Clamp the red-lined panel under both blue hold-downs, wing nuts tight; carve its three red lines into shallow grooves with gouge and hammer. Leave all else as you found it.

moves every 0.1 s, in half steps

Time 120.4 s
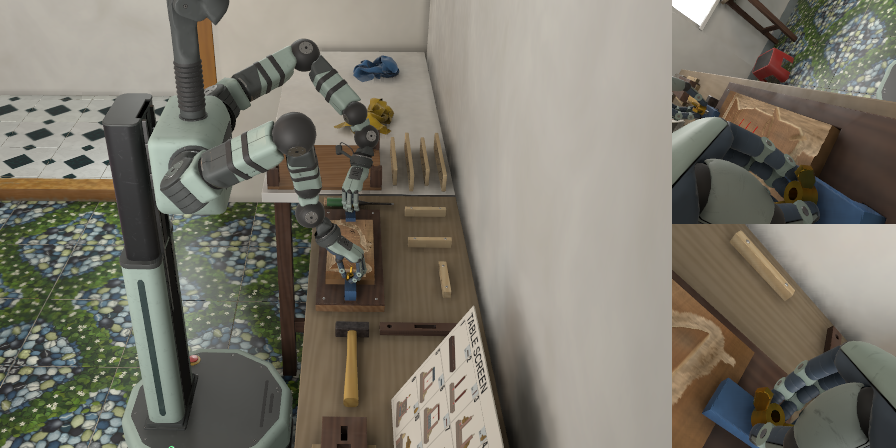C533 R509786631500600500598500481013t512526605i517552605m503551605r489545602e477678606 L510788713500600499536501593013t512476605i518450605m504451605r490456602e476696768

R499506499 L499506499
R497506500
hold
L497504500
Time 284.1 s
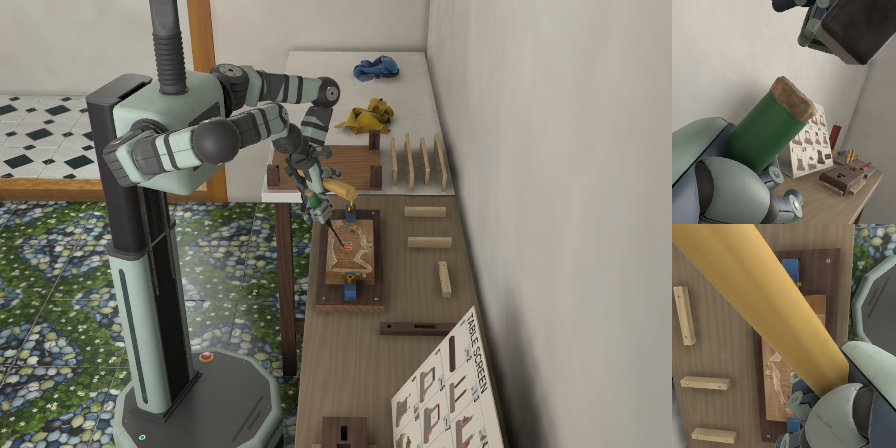C533 R503730650578530554479595478000t493532602i517532554m505533554r492530550e442668578 L482764657460521411416530545000t508462601i516468559m504470556r492470551e490718752

R497498500
hold
R488472495502502506500
R465430488500504508500 L499502499501500501500
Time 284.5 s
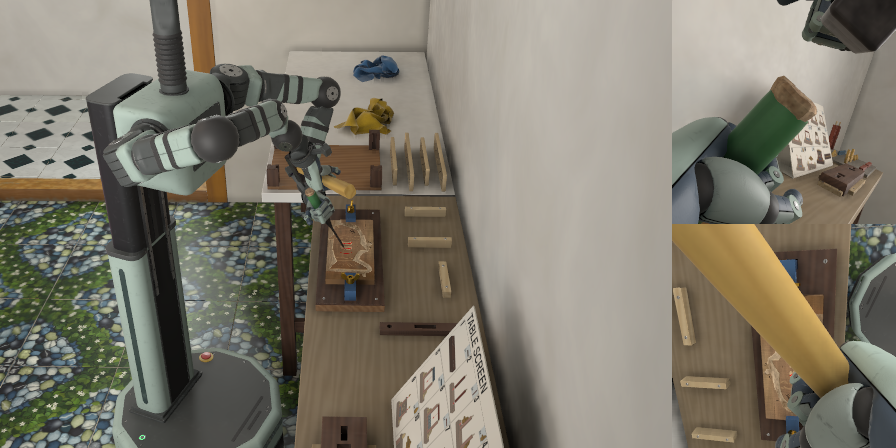C533 R502726650579531554477595479000t493532602i517532554m505533554r492530550e441667578 L483764656460521411416530545000t508462601i516468559m504470556r492470551e490718752

R492492494498504510500i500504500m500501500r499502499 L499502499503500503500
R566650511i500505501m499502499r498503500
R562638509i500505502m499503499r498504500
R469426490i500504500m499503498e464460481
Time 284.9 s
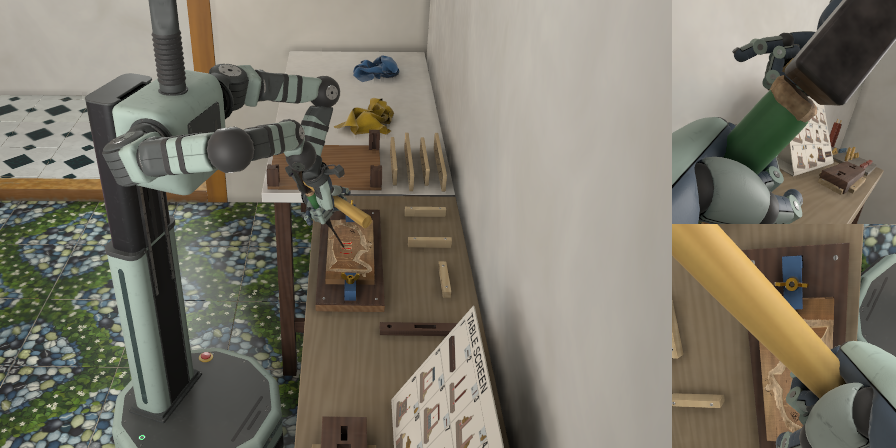C533 R509740650578535553473594478000t493533601i517536558m504534555r491532552e447675582 L484764656460522411416529545000t508462601i516468559m504470556r492470551e490718752

R415314479i500501496m500502497r500503497 L497498500
R433378488i500500494m501501495r502501494 L487488501
R475464496
Ri501500495m501500498r501499495 L504504499
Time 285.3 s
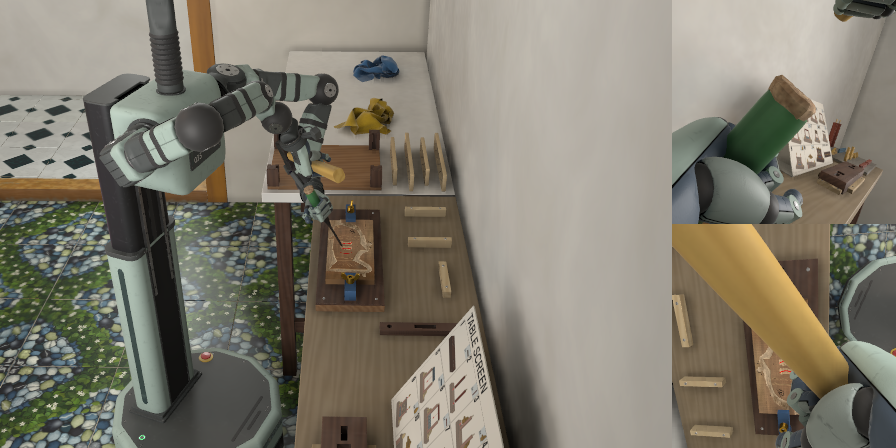C533 R497718648579533552475594477000t493533602i517535556m505534555r492532552e436660577 L482763656460522411416529545000t508462601i516468559m504470556r492470551e490716753

R541570504i501500494m501500498r501499495 L509512498
R590692517503500503500m500501497r501500494
R559644512i501500494m500502496r500501494
R461424492i500500493m500502495r500501494
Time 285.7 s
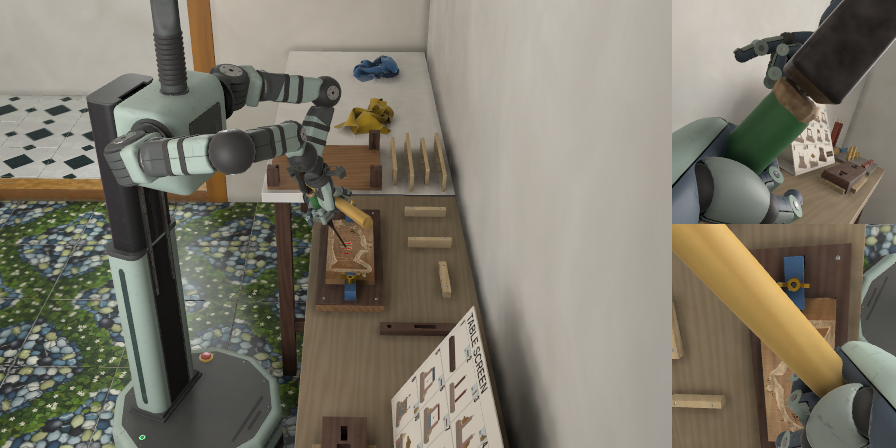C533 R509741650578534553473594479000t494533601i518533555m505533554r492530549e447675582 L484764656460522411416529545000t508462601i516468559m504470556r492470551e490717752

R413310481i500501494e414392467 L496496501
R440376489 L493490501
R486466494i499505501m500501499r499503500 L501490499
Rm499502500r499504501 L511504498
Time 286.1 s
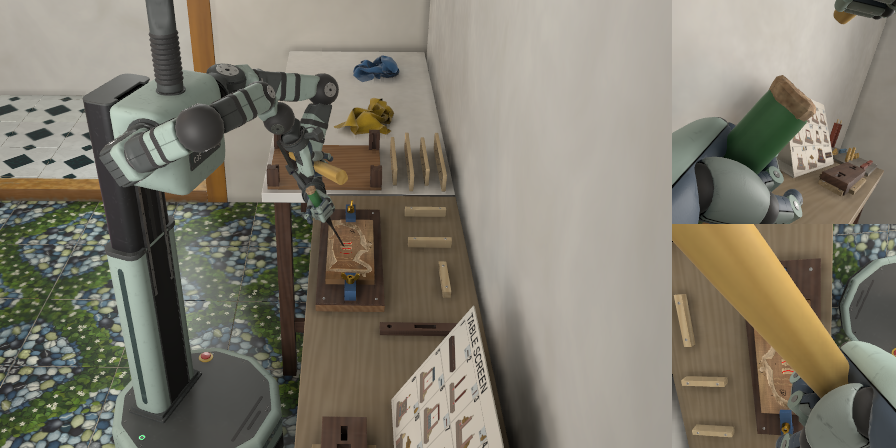C533 R499718648579533552475594478000t493532601i517533555m505533555r491531551e436661577 L484763656460522411416529545000t508462601i516468559m504470556r492470551e490716752

R542570505i499505502m499503499 L509512498499500501500
R588690518i500504500m499503497r500503498
R556642512i501502498m500502496r501502495
R458424492i502500495m501501494r501501494
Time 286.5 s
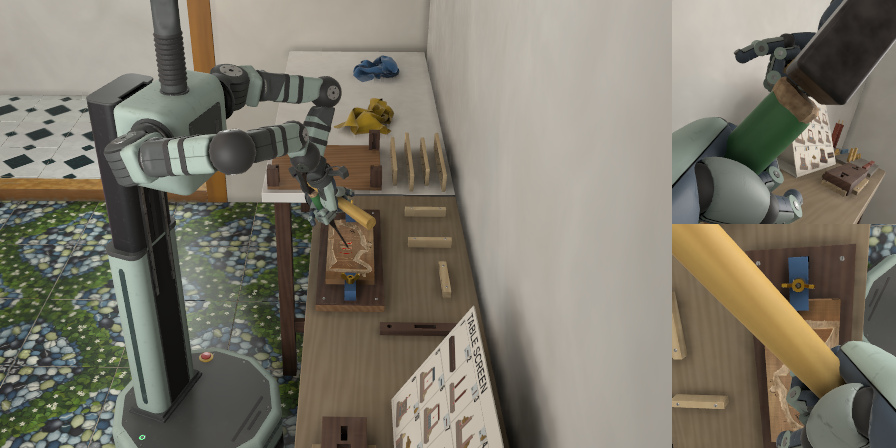C533 R511741650578534553473594478000t494534601i517536558m504534555r492532551e448675582 L486765656460521411416529545000t508462601i516468559m504470556r492470551e491717752

R415312482m501499498r500499497e417392467 L496494501
R440378489i502500494m501499497r500499494e450440486 L494488502
R486466496i501500494m501500496r499500494 L501490501
R510496499i500500494m501501495 L510504499
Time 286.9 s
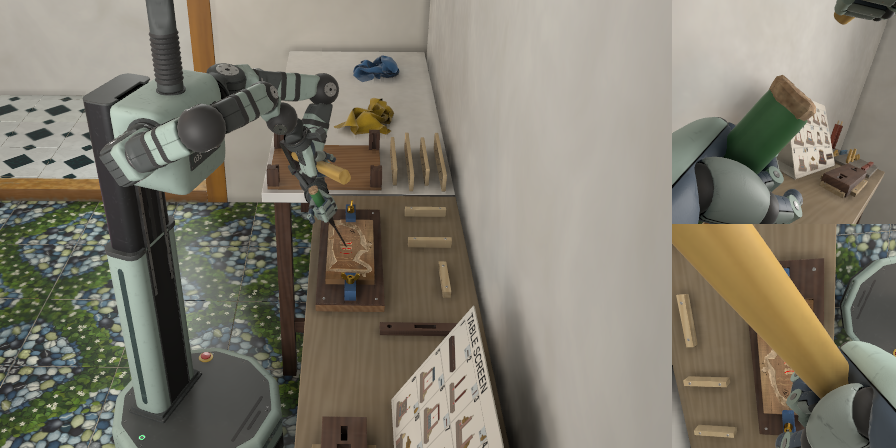C533 R500718648579533552475594478000t493533602i518533555m505533555r491531551e437661578 L485763656460521411416529545000t508462601i516468559m504470556r492470551e491716752

R542570505i499500494r500501493 L509512498
R588690518i498501494
R556644512
R458422492i500503499m499502500r500502500e464458481
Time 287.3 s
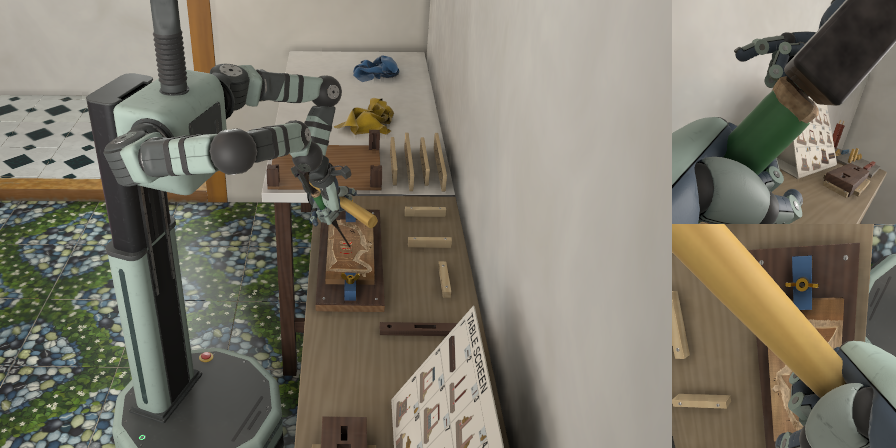C533 R512741650578534553473594478000t493533602i516532554m505533554r492529548e448676582 L487764656460521411416529545000t508462601i516468559m504470556r492470551e491717752

R415312482i502504501r500505502 L496494501
R442378492i502505502m498503499r500505502 L493488504
R486466499 L500492503
Ri501503498m499502496r501503497 L511506501
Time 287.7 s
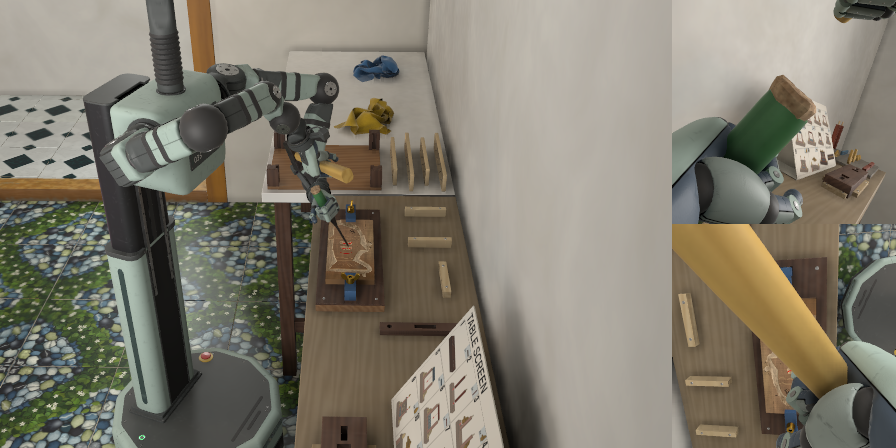C533 R501718648579533552475594478000t493533601i518535558m503534556r491533554e437661578 L486763657460522411416529545000t508462601i516468559m504470556r492470551e491716752

R541570507i500501496m501501495r501501494 L509510498
R587690516 L499504499
R557644510i499500495m502499498r499498495
R459422491i499500494m502500497r498499495
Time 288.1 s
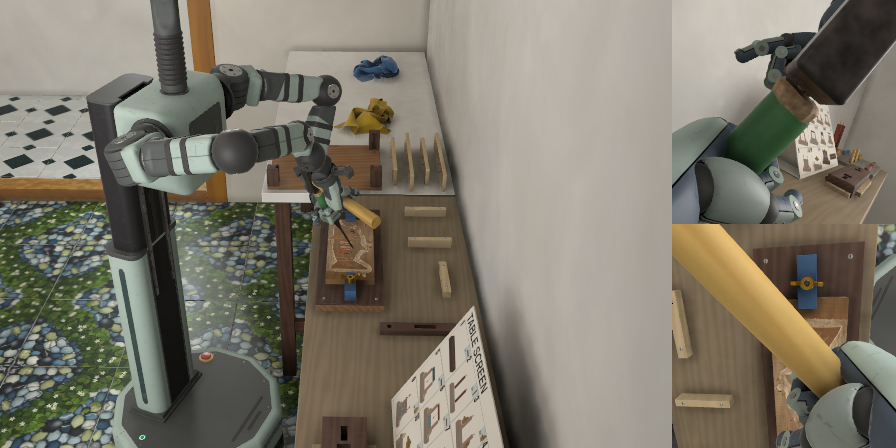C533 R514741650578534553473594479000t494534601i517534556m505533555r492531551e449676583 L489765656460521411416529545000t508462601i516468559m504470556r492470551e491716752

R410312481i499500494r497500494e418392466 L493494501
R431376489i499501494m501502496e447438483 L486490502
R475466496m500502495r500501494
Ri500501496m499502496r502502496 L504504499
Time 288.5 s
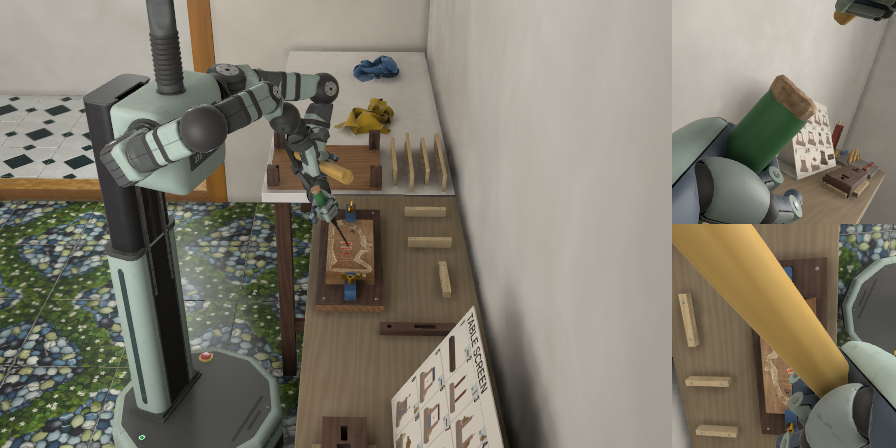C533 R501718648579533552475594478000t493532602i516533554m505533554r490530549e437662578 L486763657460521411416529545000t508462601i516468559m504470556r492470551e491716753

R541570507 L507510499
R588692518
R557642510 L497502500
R459422491
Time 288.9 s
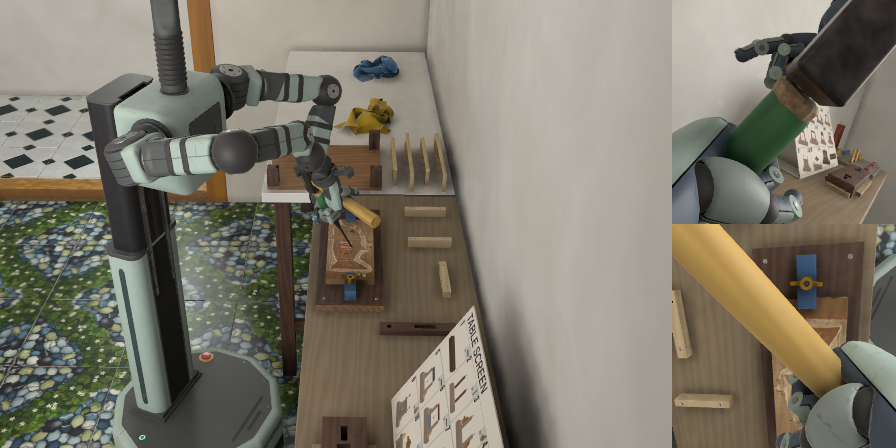C533 R514741650578534553473594478000t493533601i516532554m505533554r492529548e449676583 L489764656460521411416529545000t508462601i516468559m504470556r492470551e491716752

R409312479i502504500m500502500r500505502e417392464 L492494497
R424376484i502505502m500502499r500505502e443438475 L481482493
R467484481m500503498 L475482484
R499550474i501504500r500503499 L476496470
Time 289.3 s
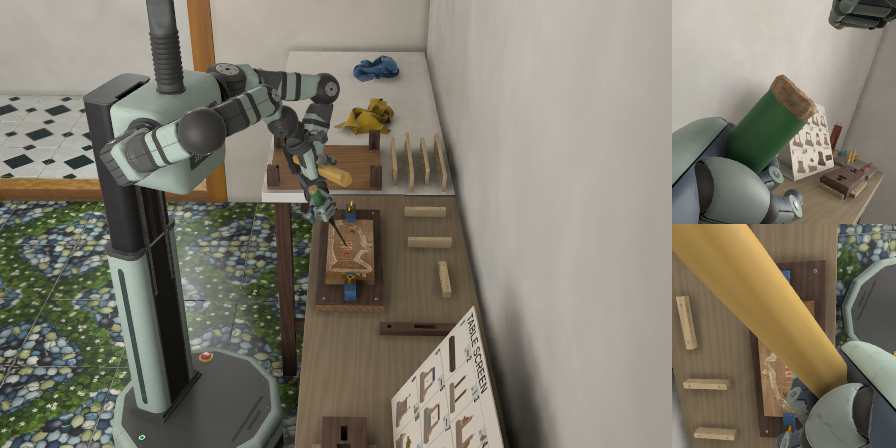C533 R501721646579533552475594478000t493533601i518535557m505534556r492533554e437662577 L484762654460521411416529545000t508462601i516468559m504470556r492470551e491716752

R509566474i500502497m500501495r500501494 L478510469
R506546486i500501495m500501494 L487512482
R499518499 L492508497
hold
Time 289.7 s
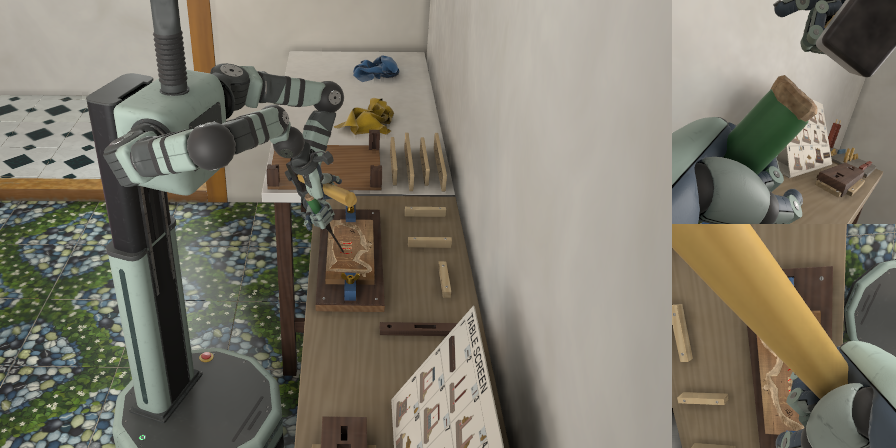C533 R503731643579533552475594478000t493533601i518535556m505534555r492532552e439668574 L482764651460521411416529545000t508462601i516468559m504470556r492470551e492719748

Ri499501495m500500498r500499495 L494502502
R497498500i498501494r500500494
Ri498501494m500501497r499501494
R492474497502496506500i499500494m500502496r499501494 L499500499501500501500
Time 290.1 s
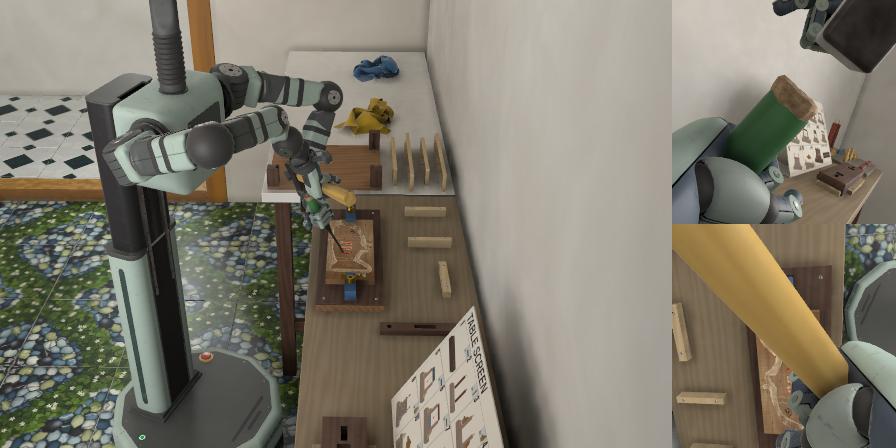C533 R503730644578534552475594478000t493533601i516533555m504533555r491531551e439668575 L482764651460522411416529545000t508462601i516468559m504470556r492470551e492719748

R477430499502486509500r500501494 L497502497503502503500
R505492509505484509500i501501495m500502495 L497502497503502503500
R572650521e578608527 L497502500501500501500
R563638511e565594522
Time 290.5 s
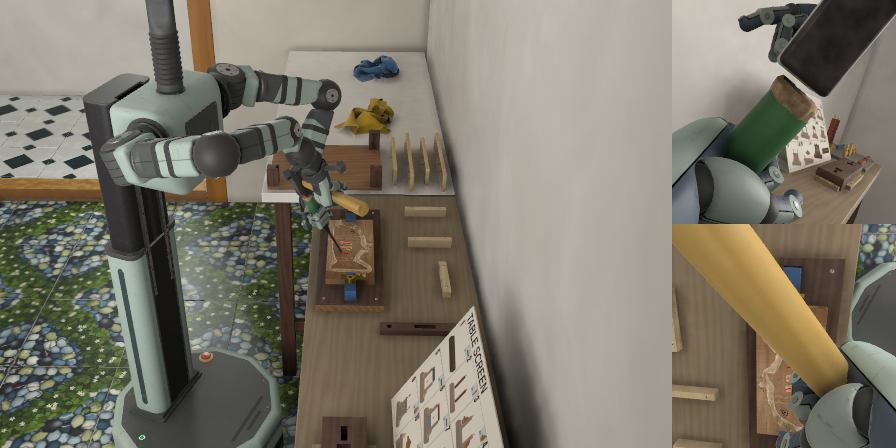C533 R509743647572536559473593477000t493533601i517532554m504533554r492530549e443674576 L481765651459523412416528546000t508462601i516468559m504470556r492470551e492718747

R468426491
R415312479i501504500m500502500r500503501 L497496500
R430378490i501505502r500504500 L484488501
R473466494m500503499r501504500 L490490498
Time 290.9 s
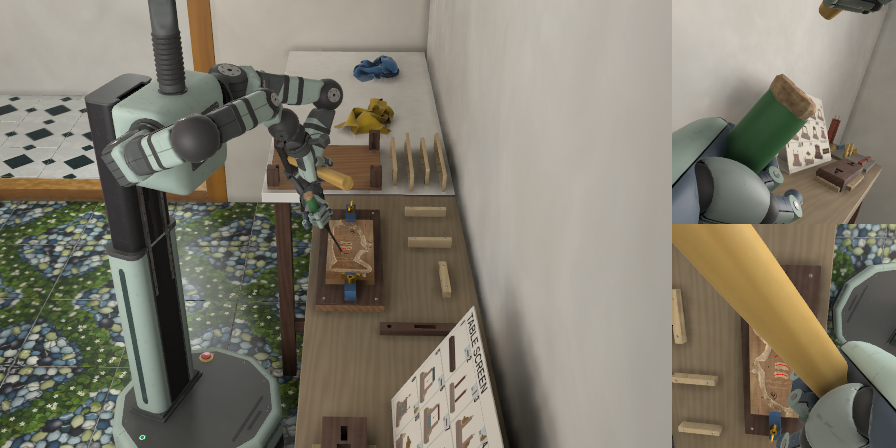C533 R498719644573535559474594477000t493533601i517534557m504534556r491532553e433663572 L481763650459523412416528546000t508462601i516468559m504470556r492470551e493718748

Ri501504501m500502497r501503497 L504504496
R541570504i501502498m500502496r501501494 L506512498
R590692517i501501495m501501494
R560644513
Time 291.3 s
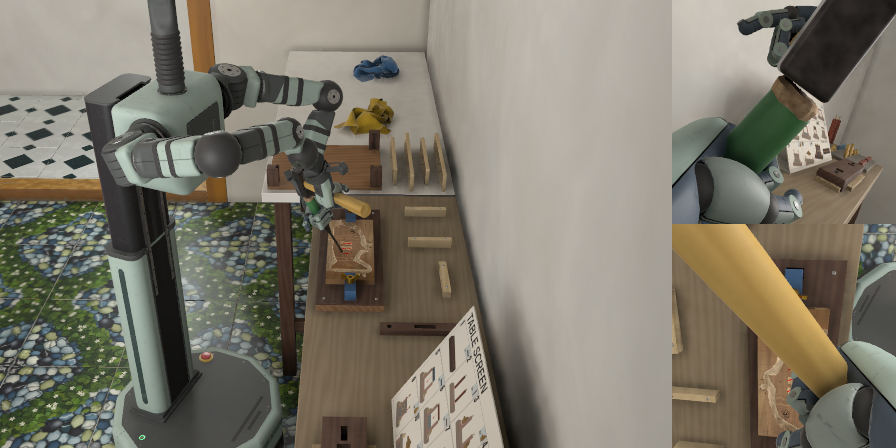C533 R510743646572536559472593477000t494534601i518535557m505534555r493531551e443674576 L482765650459523412416528546000t508462601i516468559m504470556r492470551e493719747

R461422492i499500495m500500498r499500496e464460484 L501502501
R412312482i498500494r498501497e417398467 L497494500
R437378489i498501494m499501498r498501494e448438487 L494488500
R483464493i498501494m499502497r498501494e490488501 L499490499
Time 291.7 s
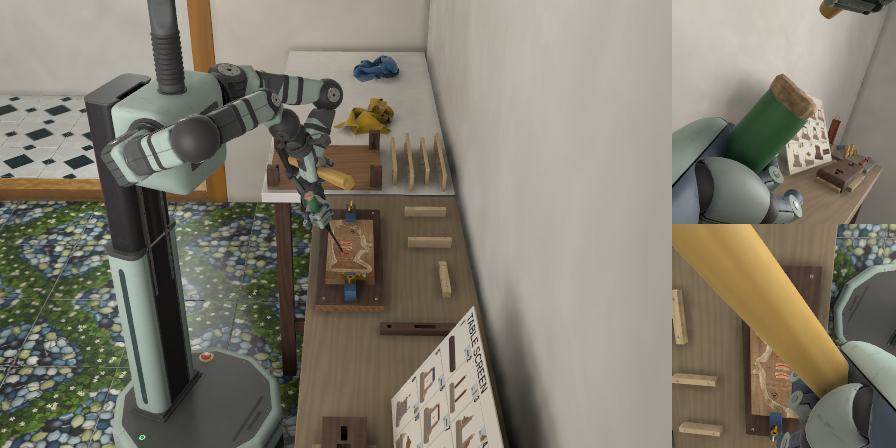C533 R499719644573535559474594477000t493532601i516533555m504533555r491531551e434664572 L482763650459523412416528546000t508462601i516468559m504470556r492470551e493718747

Rm499502496r499501494 L509506498
R542570505501500504500i500501495m500502496r501501494 L507512499
R588692518
R557644513
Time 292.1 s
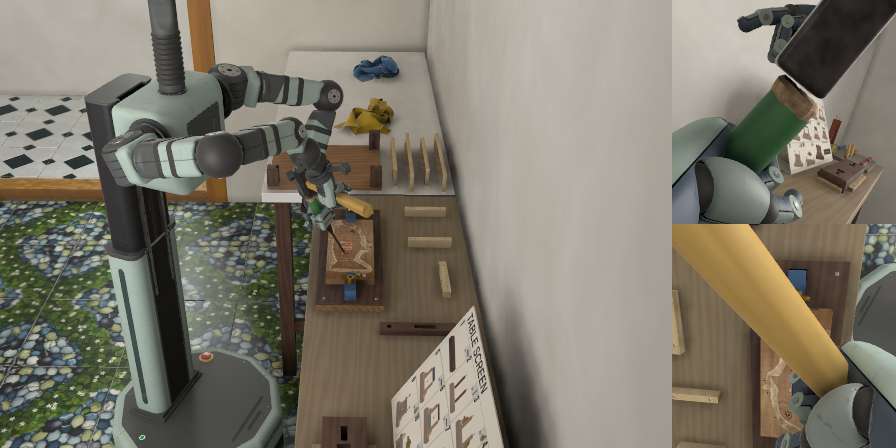C533 R512743646572536559472593477000t493533601i516532554m504533554r491530549e443674576 L483765650459523412416528546000t508462601i516468559m504470556r492470551e493718747

R459424493
R413310481i502504500m501502499r500504502e417396467 L497494500
R438378491i503505502r501505501 L493488501
R485466495m501503499r501505502 L500492500
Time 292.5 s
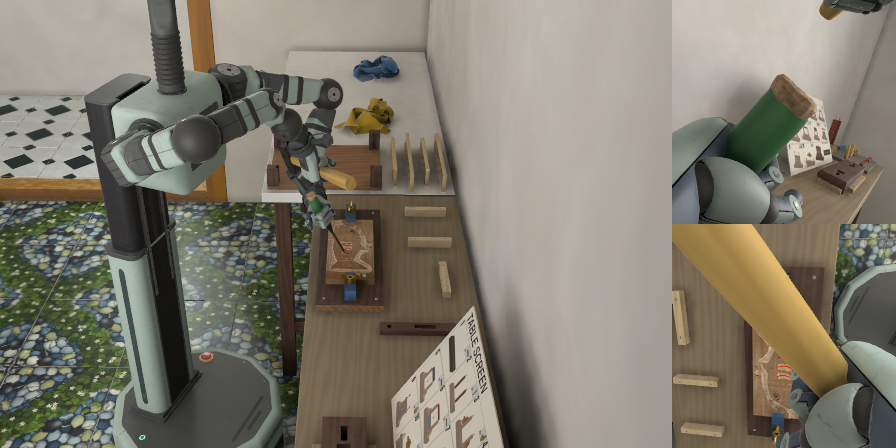C533 R500719643573535559474594477000t493532602i518534557m505534555r492532553e434664572 L483763650459523412416528546000t508462601i516468559m504470556r492470551e493717747

Ri502504501m501502497r501503498 L510506499
R542570505i501502498m501502496r500501494 L509510498
R588690518i499501495m500501494
R556640512
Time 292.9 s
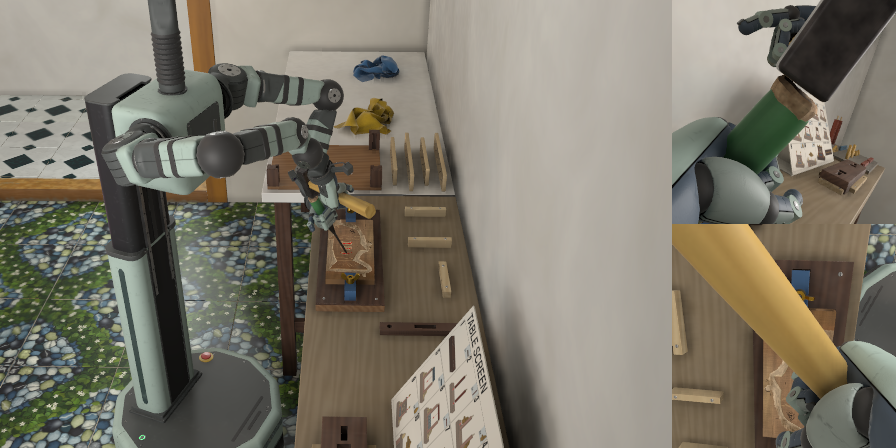C533 R513743646572536559472593477000t494534601i518535557m505534555r492532551e444674577 L485765650459523412416528546000t508462601i516468559m504470556r492470551e493718747

R458422492 L499502501
R412312482i499500494m499501499r499500497e418400466 L496496501
R438378491i499501494m498501498r498500494e451444484 L491490502
Ri498501494r498501494 L497490500
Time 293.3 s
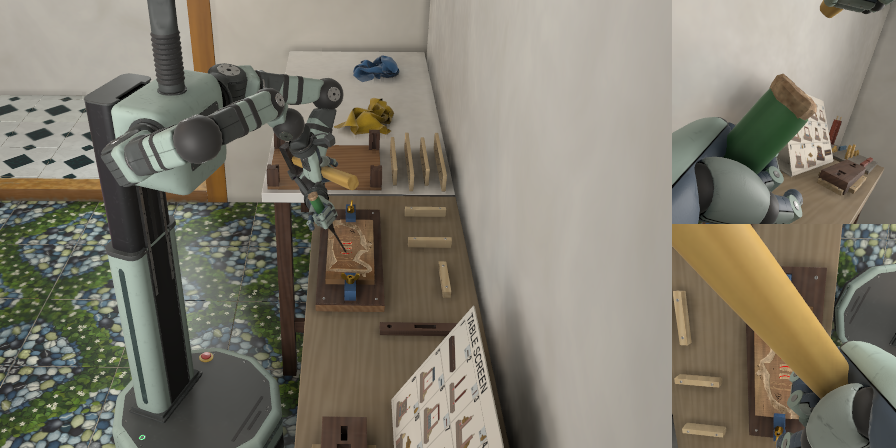C533 R501719643573535559474594477000t493533601i517533555m504533555r491531551e435664573 L484763650459523412416528546000t508462601i516468559m504470556r492470551e493717747

R508498500i499501494m499502497 L508504500
R541572507r500501494 L508510500
R588690518i501501495m502502496r502501494 L500504500
R559642512
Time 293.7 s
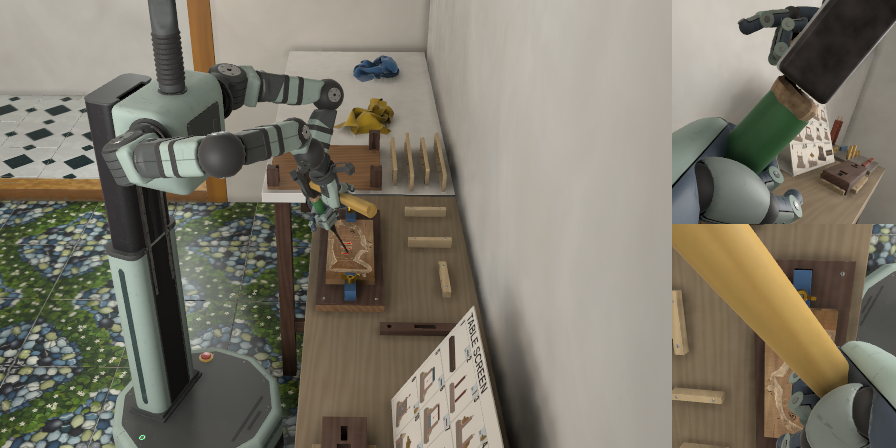C533 R514743646572536559472593477000t493533601i516533554m504533554r492530549e444675577 L486765650459523412416528546000t508462601i516468559m504470556r492470551e493718747

R459420491
R415314482i501504500m500501500r499503501e420398467 L494496500
R438380494i502505502m499502499r499504500 L491490502
R485466498 L500490503
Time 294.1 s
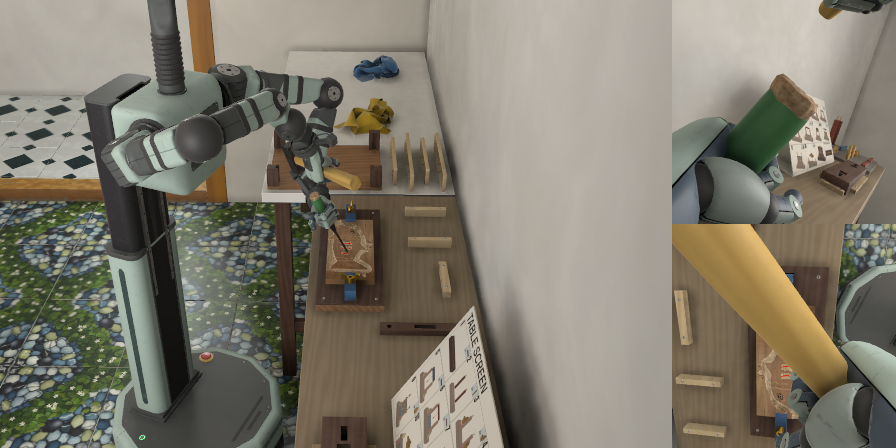C533 R502719644573535559474594477000t493532602i518534557m504534555r491532552e435664573 L485763650459523412416528546000t508462601i516468559m504470556r492470551e493717747

Ri501504501m499502497 L510504502
R542570505i500503498m500502496r500501495 L507510499
R588692518i499501496m500501495r500501494 L499504499
R556642512i499500494m501500498r501499496
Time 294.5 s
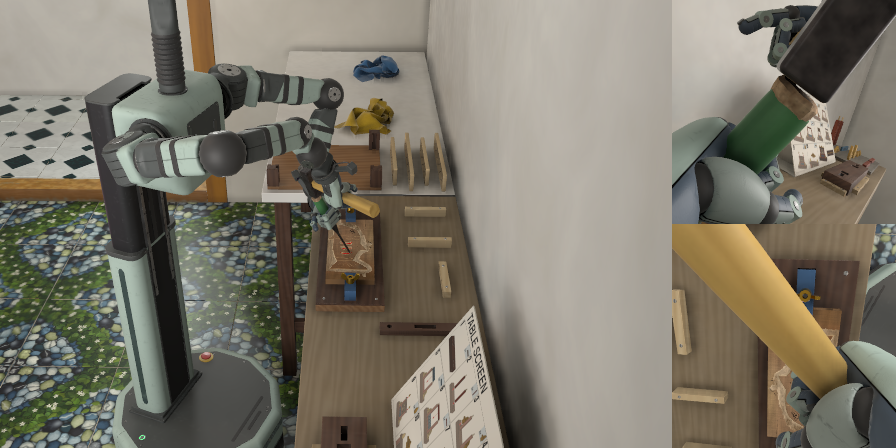C533 R515743646572536559472593477000t494534601i517535557m504534555r491531551e445674578 L487765650459523412416528546000t508462601i516468559m504470556r492470551e493717747

R458422492i499500494m501500497r501500494e466460482
R410312483m501501497r501501494 L496498501
R435378491i499500494m501501496r501501494 L491492502
R479466497i500500494m501502496r500502494
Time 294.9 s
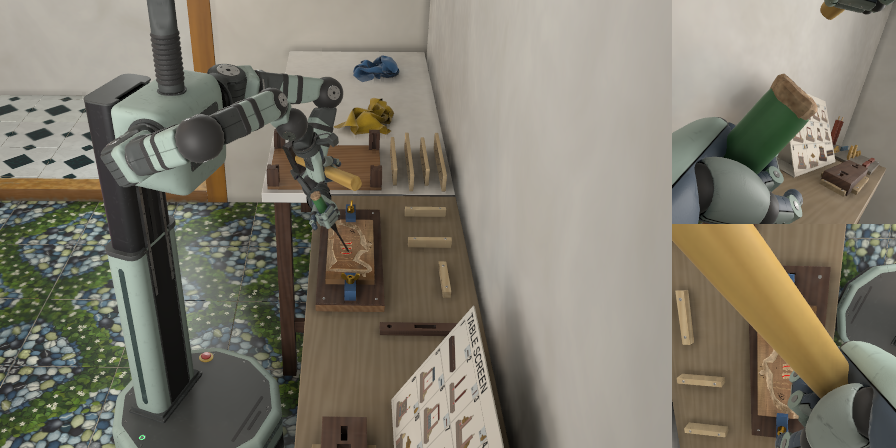C533 R503719644573535559474594477000t493532602i516533555m505533554r492530550e436664574 L486763650459523412416528546000t508462601i516468559m504470556r492470551e493717747

Rm500502495r500502496 L506504500
R539570505 L504510499
R587690516 L497504500
R559642512
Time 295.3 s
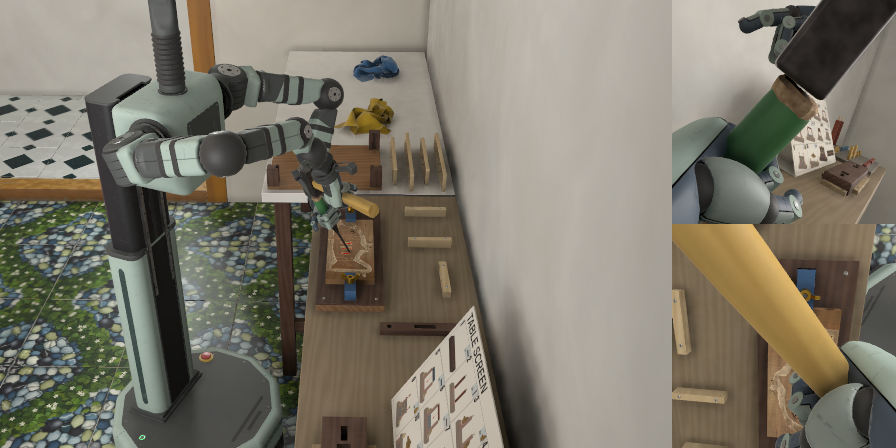C533 R515743646572536559472593477000t493532602i517532554m505533554r492529549e445674578 L487765650459523412416528546000t508462601i516468559m504470556r492470551e493717747

R461422492e467460481
R409312482i501504501m499502500r499504501 L492494500
R425378491m499503500r499504501 L482484500e497496511
R467486500i501505502m499504500r498504501 L477482502e497498511
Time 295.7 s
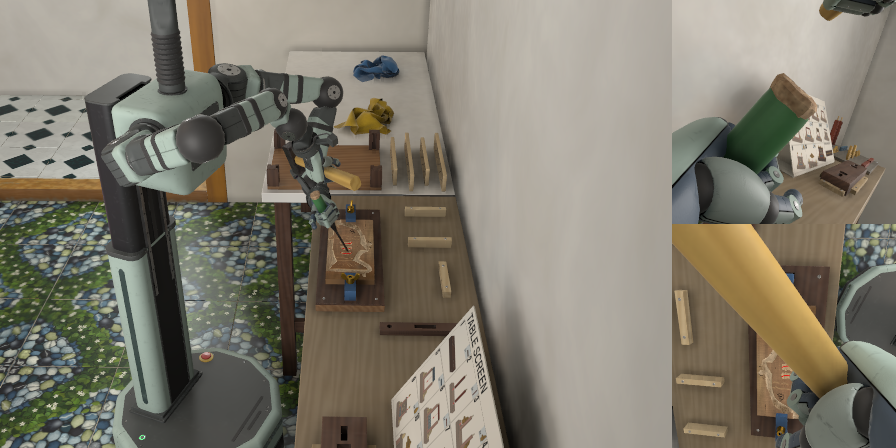C533 R502719644573535559474594477000t493532602i517534556m504534556r491532553e436664573 L485763650459523412416528546000t508462601i516468559m504470556r492470551e493717748

R500548508i501504501m500503498r499503498 L477496502
R509564508i501503499m500502496r500501494 L480508502
R507546505i501501496m501501494 L486512502
R499520501 L489508499
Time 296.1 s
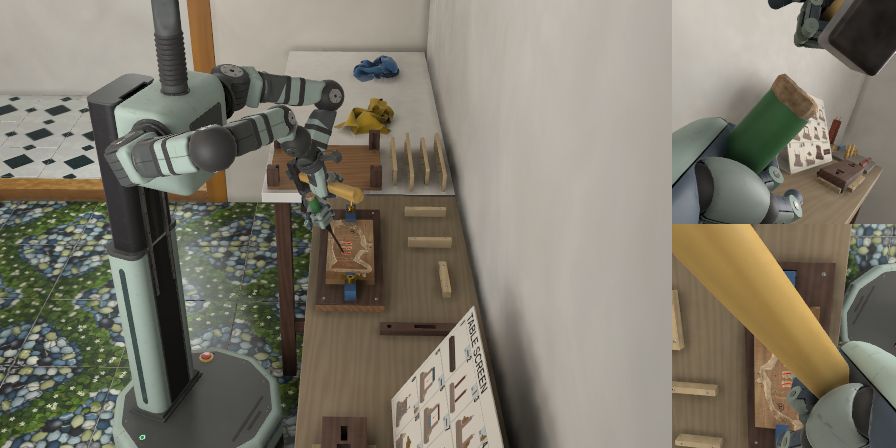C533 R505731645573535559474594477000t493534601i518535557m504534555r491532552e439670574 L483764651459522412416528546000t508462601i516468559m504470556r492470551e492718748

R493502501i499500494m501499497r502499495
Ri498500494m501500496r502500494 L494502500
Ri498500494m500500495r502501494
Ri498501494m500501494r502501494
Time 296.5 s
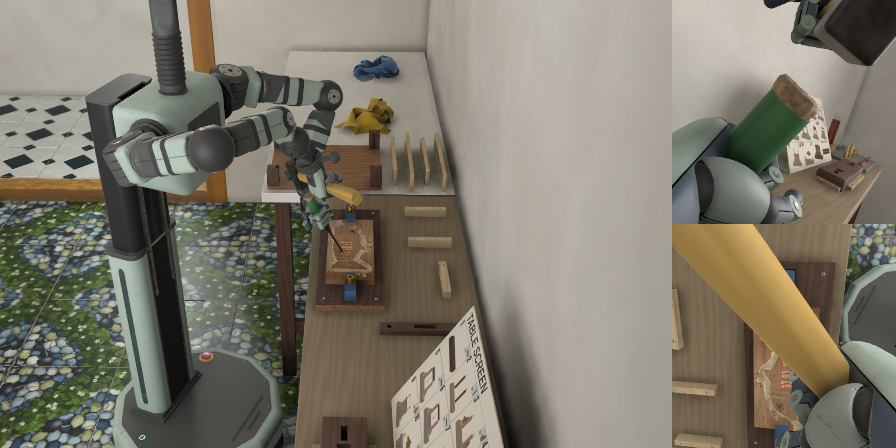C533 R504731646573535559474594477000t493533602i516534555m505533555r493531551e440670574 L482765651459523412416528546000t508462601i516468559m504470556r492470551e492719748

R499498499i499501494r501501494
Ri500501494r500501494
R497498500
hold
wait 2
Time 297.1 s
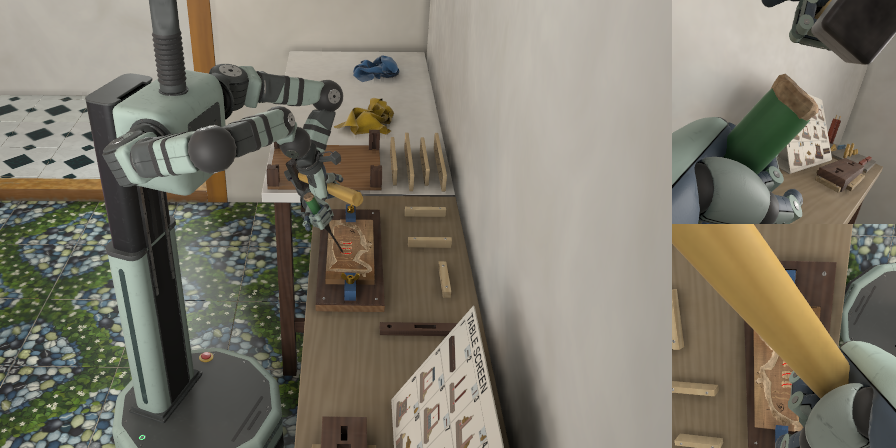C533 R505731646573535559474594477000t493531602i516533555m505533554r492531551e440670574 L482765650459523412416528546000t508462601i516468559m504470556r492470551e492719748

R468444488506508492500 L499500501
R451422482511514482500 L500500503499500501500
R509546495509510489500
R576680510e582630520
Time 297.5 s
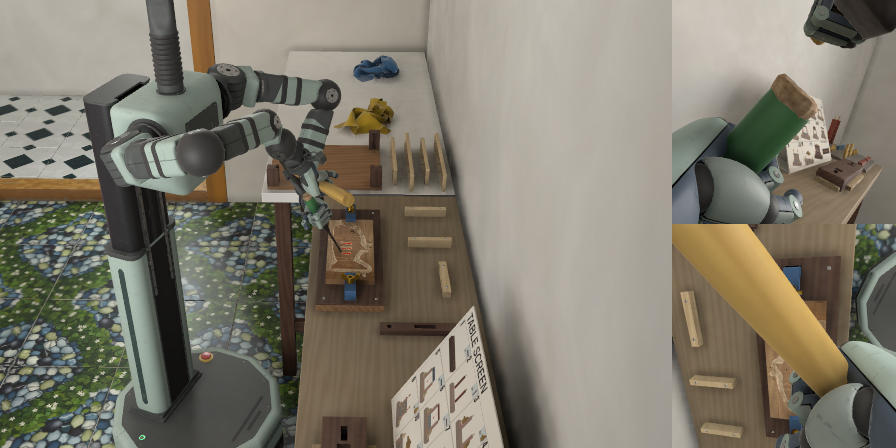C533 R504734644579525555481597483000t493531602i516533554m505533554r492530550e436670571 L481765651459523412416528546000t508462601i516468559m504470556r492470551e492719748

R532568503i502503499m500502500r499502500e532552506
R440360487i503504500m500503501r498504500 L504498499
R413322484i503504500m499504500r498504501 L491494502t503498500m500497498r500498498
R444414494500500500500r499502497 L487490501r500497498
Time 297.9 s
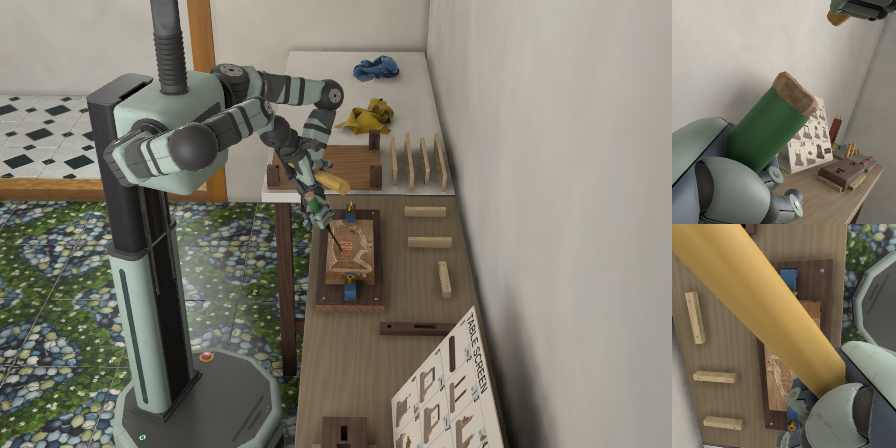C533 R499719643580525555482597483000t493533601i518534557m505534556r491532552e432666569 L482764651459523412416528546000t508462601i516468559m504470556r492470551e492718748

R489482497i500502497m499502497r499501495 L497494497m500497499
R514508498i498501495m500501494r500501494 L507508496m500497498r500497497
R553600506 L506510498499500501500
R594706518 Lm500498496r500498496
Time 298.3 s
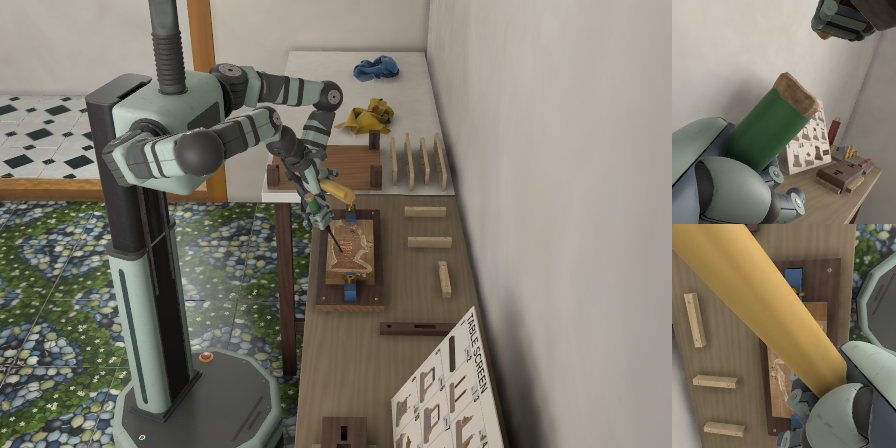C533 R505732643579525555481597483000t493533601i517534556m504534555r491532551e435669570 L482765650459522411416528546000t510462602i517468559m504469557r492470551e492719747

R541608509m501500499r501500497e550574514 L497500503
R441382488i501501496m501500498r502500496e446434478
R409310482m502501498r503502495 L493494501
R440390492m501502496 L492488500
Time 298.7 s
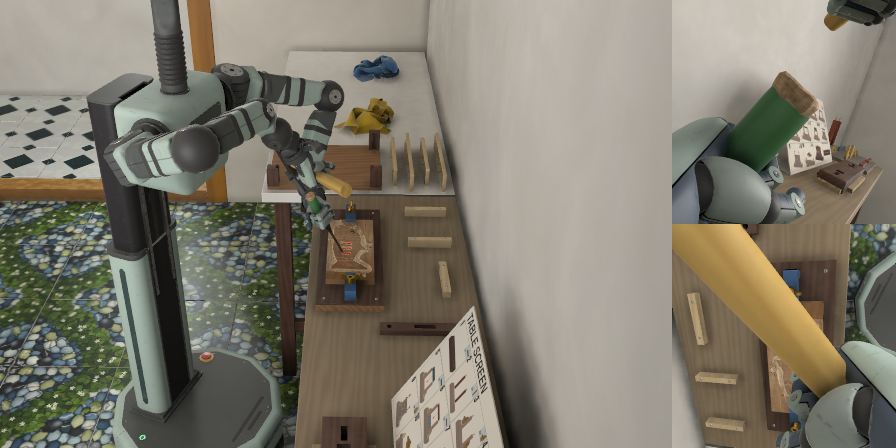C533 R500720642580524555482597483000t493533602i517533555m505533555r493530550e432667569 L483764650459522411416528546000t510462602i517468559m504469557r492470550e492719748

Rr501502494 L499492499
Rm499502496r500501494 L509506498
R545576505 L507510499
R590692517
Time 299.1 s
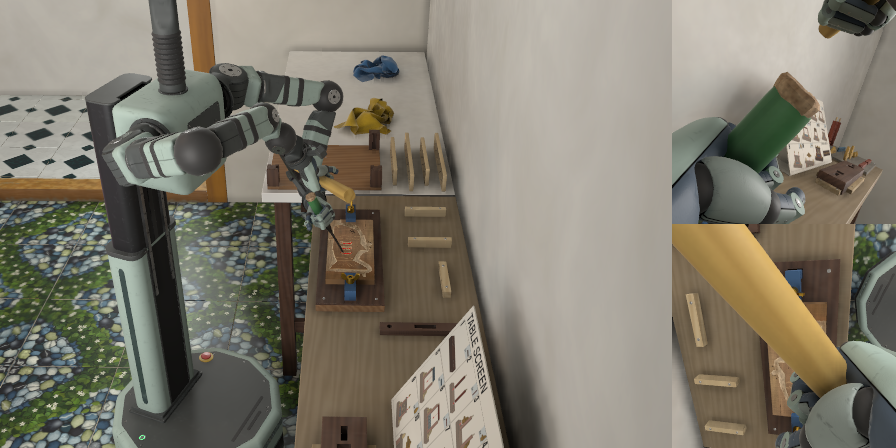C533 R504729643580525555482597483000t493533602i518533555m505533554r493530549e434669569 L483765650459522411416528546000t510463602i517468559m504469557r492470550e492719747

R556642512
R459426493e465460485
R410308483i499503498m500501499r497504502 L496496501
R433370490m500501498r497504502 L493492501
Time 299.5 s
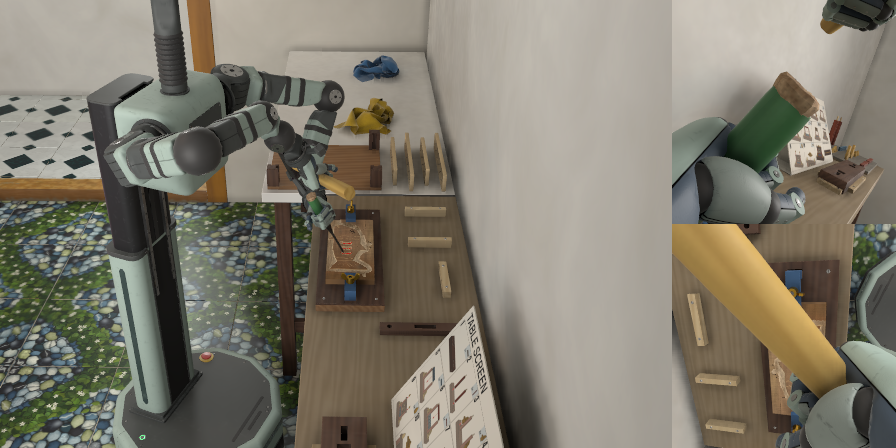C533 R499718642580524555483597483000t493532602i517533556m504534555r492530550e433668569 L483764650459522411415528546000t510462602i517468559m504469557r492470550e492719748

R479462495m500502497r497505502 L500490500
Rm500502496r498504501 L509504498
R535556503i500502497m500501495r500503498 L509512498
R578668516i501501496m501501494r502501494
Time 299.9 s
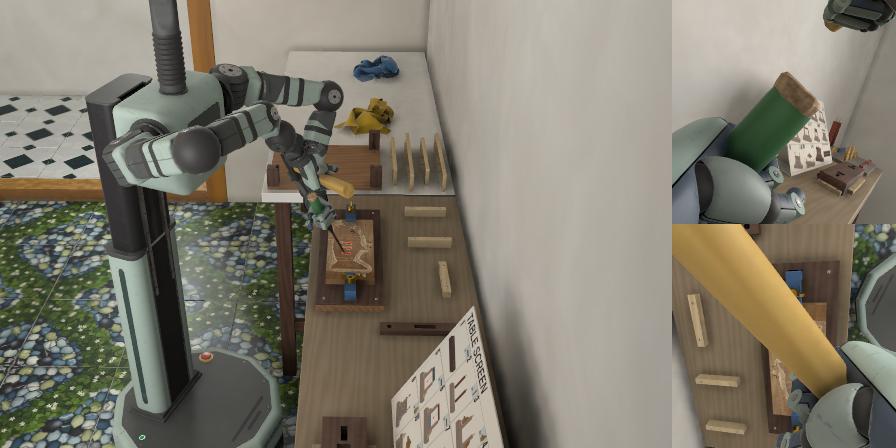C533 R504726642580525555482597483000t493533601i516534556m504534555r490533553e433668569 L484765650459521411416528546000t510462602i517468559m504469557r492470550e493719747

R570668515
R482476498e489492494
R413318484i500502497m500501499r500500498 L497496500
R426352489r500500497 L493490501
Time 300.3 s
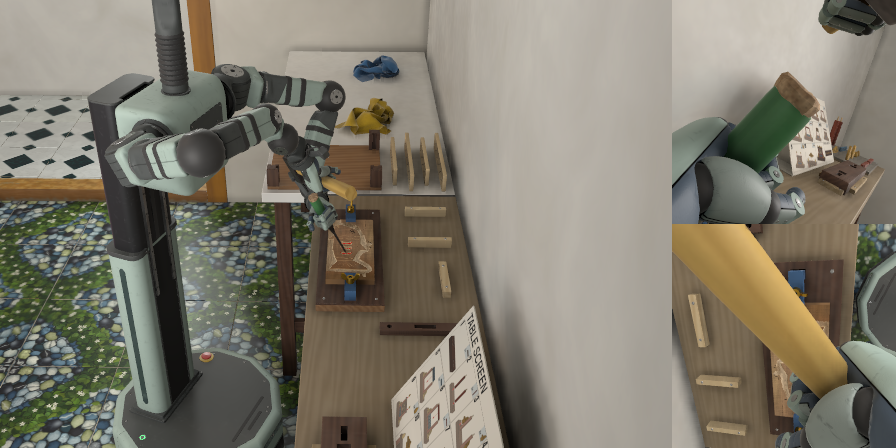C533 R500719642580524555483597483000t493532602i517533555m505533555r491532552e434669569 L484765650459522411416528546000t510463602i517468559m505469557r492470550e493718747

R470448497m499502499r500500494 L496488501
Rm499503498 L504500499
R527538500i501503498m499502497r501501494 L509510498
R572646511m499502496r501501494 L501508499
